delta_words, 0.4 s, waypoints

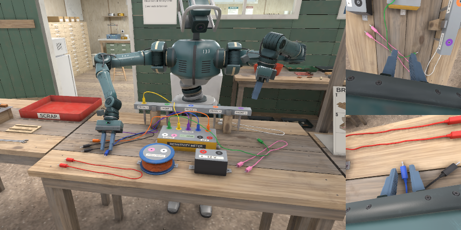R -288 511 821, -4 71 -70, -100 1 7, 26. L 333 281 852, -16 98 6, 31 -1 95, 26. Base. Camera 539, 0 40 92, 100 0 0

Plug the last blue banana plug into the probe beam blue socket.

R down 12 near 3 tipaway 0 B500500500
